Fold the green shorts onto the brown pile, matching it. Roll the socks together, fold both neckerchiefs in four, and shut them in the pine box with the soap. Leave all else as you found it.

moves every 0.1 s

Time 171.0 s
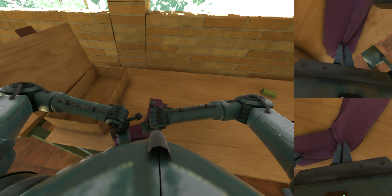C548 R501623312491596527594500533004e581564302 L468623298494600501538503408004e398556306 E505548

R500501501 L499500496
L499501493
R500502500500500500512 L499502492500500500512
R502502501 L500501490
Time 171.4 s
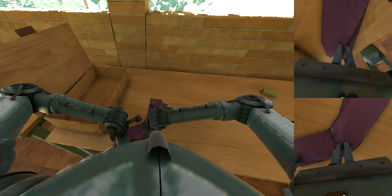C548 R501623313491596527594500533014e581564302 L468624295494600501538503408014e398557306 E505548

R505501502500500500525 L501500490500500500525
R509500503 L503500490
R510499504500500500517 L505500491500500500516
R509499504 L504499494
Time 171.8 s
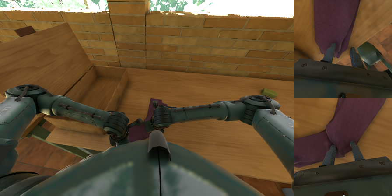C548 R504623314490596527594500533042e584564301 L469624291494600501538504408041e400559306 E505548

R506497503e506494500 L502497496
R504493502e505492501 L501493497
R503490501500500500503 L501490498500500500503
R503488501 L501488499
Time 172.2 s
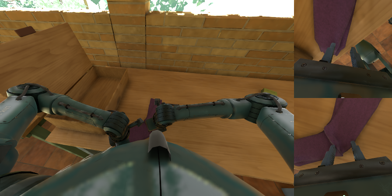C548 R506620315490596527594500533045e586561301 L470621290494600501538504408044e401558307 E505548

R502487501 L501487499
R501489500 L500489500
R500493500 L500492500
hold
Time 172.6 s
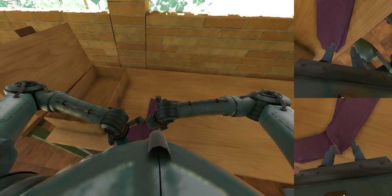C548 R506616315490596527594500533045e587559301 L470616289494600501538504408044e401556308 E505548

hold
R500500500
hold
R501499500 L500500500
R504496500 L500497501500498500500
R508493501501500501500 L500493502500495499500
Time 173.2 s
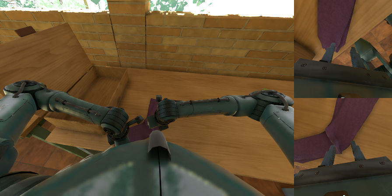C548 R508615315490596528594500533045e588558301 L470616290494600501540504409044e401556308 E505548

R513489502502500501500 L499489504500491499500
R517486502503500501500 L498486505500488499503
R521483503503500501500 L497483505500486499500e493489499
R523481504503500501497 L497481506500484498500e492487498
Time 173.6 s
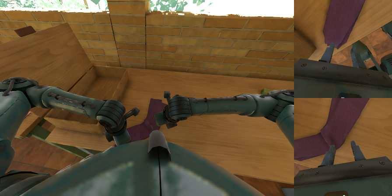C548 R516608316489594532594500533045e596555297 L469609292496600500557503418047e398552307 E505548

R524480504503500501500 L498482506500483498500
R523480505503500501500 L497484506500483499500
R523481506503500501500 L497486505500483499500
R522483506503500501500e521484483 L497488504501483498500
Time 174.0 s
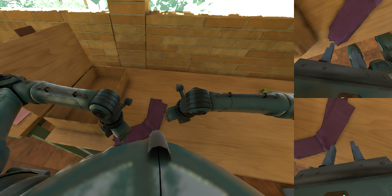C548 R526600319487592536594500534042e606549290 L468602294498600500576501435047e395548306 E505548

R521483506503500501500 L497490504501483498500
R520483506503500501500 L497493503500483499500
R520484507504499502500 L497497502500483499500
R519485508505499502500 L497499501500483500500
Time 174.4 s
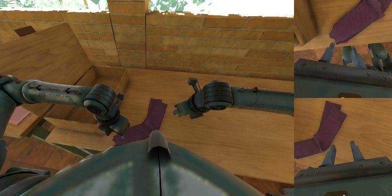C548 R534593322484590541594500535042e615543282 L466600295500600500590500456047e392547304 E505548

R518485508506498502500 L496500500500483500500
R518486509506498502500 L496500500500483500500
R518486509506498503500 L497501500500484500500
R517486510507498503500 L497501501500484500500
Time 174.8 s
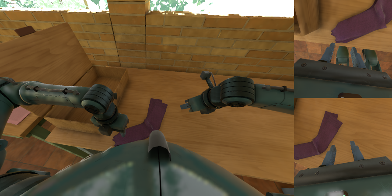C548 R542587325480585548593501537042e622541271 L465600295500600500598500480047e390548303 E505548

R517486510507498503500 L496500501500483500500
R516487511506498502500 L496500501500483500500
R516487511506498502500 L497501500500483500500
R515488512506498503500 L497501500500483500500
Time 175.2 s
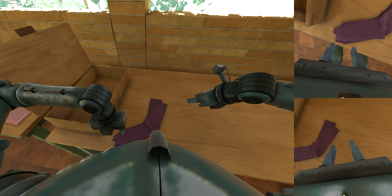C548 R549581330475579555591500540042e627539261 L463600295500600500600500506047e389549301 E505548

R515488512507497503500 L497501501500483500500
R514489512506497503500 L497502501500484500500
R512491511505498502500 L497502501500485500500e497499497
R510493510505499502500 L498501500500487500500
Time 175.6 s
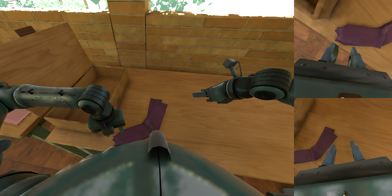C548 R555577335470573561590500544042e629538254 L462601296500600500596500529047e387549299 E505548

R508494507504499502500 L498501500500490500500
R506496505503499501500 L499501500500493500500
hold
hold
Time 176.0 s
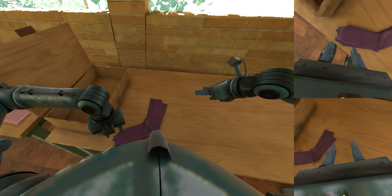C548 R557575337468571563589500545042e630538251 L462601296500600500593500537047e387549299 E505548

R500500500
hold
L499500500
hold
L498500501 B499498500
L497500502 B498497499
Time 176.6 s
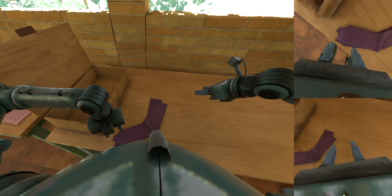C548 R557575337469571563589500545042e630538251 L461601296500600500593500537047e386549298 E505548

L495500503500499500500 B497495499
L494500504 B496494498
L493500505 B495494498
L492500506 B494493498
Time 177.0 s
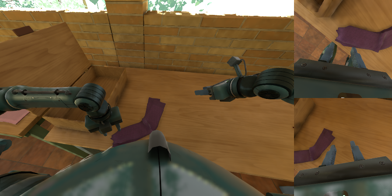C548 R557575337468571563589500545042e629538252 L458601298500600500593500537047e383548296 E505548

L491500507 B493491498
L490500507500499500500 B493490497
L489500507 B493490497
L488500508 B492489497
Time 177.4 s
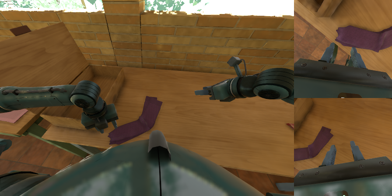C548 R557575337469571563589500545042e629538252 L454601301500600500592500538047e379547292 E505548

L487500509 B491488497
L487500509500499500500 B491488497
L486500510 B491487496
L485500510500499500500 B490487496
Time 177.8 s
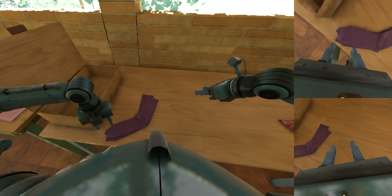C548 R557575337469571563589500545042e629538252 L448601305500600500592500539047e375546287 E505548

L486500509 B490487496
L485500509 B490487497
L484500510500499501500 B490486497
L485500510 B490486496
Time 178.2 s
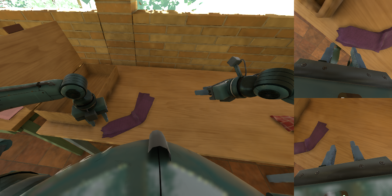C548 R557575337469571563589500545042e629538252 L441601309500600500592500540047e372544282 E505548

L486500510501499500500 B490487496
L486500509 B491487496
L486500509500499500500 B491487497
L487500509 B491488497
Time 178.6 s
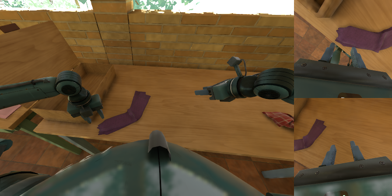C548 R557575337469571563589500545042e629538252 L435601313500600500591500541047e369543278 E505548

L488500508 B491489497
L488500507 B492489497
L489500507500499500500 B493490497
L491500506 B494491497
